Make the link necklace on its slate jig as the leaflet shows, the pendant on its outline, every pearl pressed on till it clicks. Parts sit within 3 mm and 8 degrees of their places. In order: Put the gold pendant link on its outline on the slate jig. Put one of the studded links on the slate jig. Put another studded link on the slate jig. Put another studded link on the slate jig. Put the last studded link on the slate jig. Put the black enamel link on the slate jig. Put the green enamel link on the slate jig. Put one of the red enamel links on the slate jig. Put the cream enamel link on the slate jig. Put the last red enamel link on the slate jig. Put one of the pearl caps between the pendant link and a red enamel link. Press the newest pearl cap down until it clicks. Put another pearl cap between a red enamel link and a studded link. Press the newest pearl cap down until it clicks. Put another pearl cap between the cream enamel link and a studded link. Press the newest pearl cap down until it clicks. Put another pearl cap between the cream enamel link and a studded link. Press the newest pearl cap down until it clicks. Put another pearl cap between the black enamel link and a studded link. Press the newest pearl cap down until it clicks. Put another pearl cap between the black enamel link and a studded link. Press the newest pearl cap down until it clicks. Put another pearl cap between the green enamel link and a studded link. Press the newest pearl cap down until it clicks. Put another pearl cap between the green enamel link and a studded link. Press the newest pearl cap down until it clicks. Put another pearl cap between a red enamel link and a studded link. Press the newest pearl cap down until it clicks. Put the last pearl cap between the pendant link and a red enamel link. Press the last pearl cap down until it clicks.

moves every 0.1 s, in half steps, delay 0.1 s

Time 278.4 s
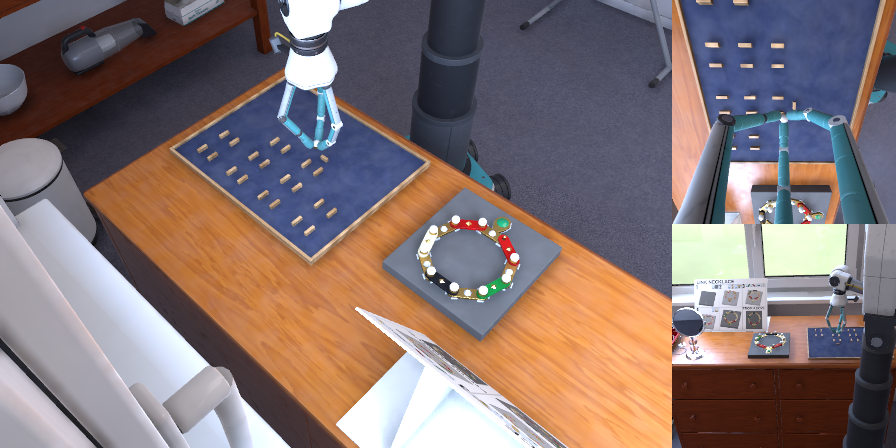C551 R489691448500600500596500528009t500489699i510505700m491505699e474632537

R613496414
R613498418
R615498420
R615496422e570518401
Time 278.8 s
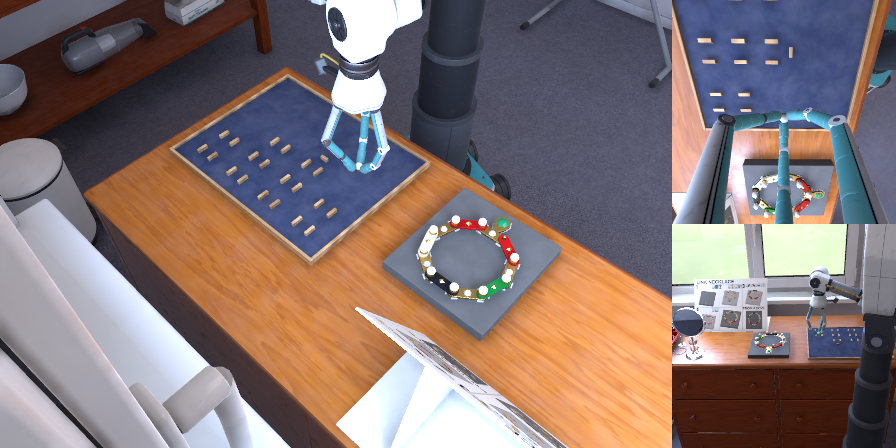C551 R510691431500600500596500528009t500489699i510505700m491505699e481637518

R619496424e578514405
R621496428e582510409
R621496430e583504413
R621496432e585498417
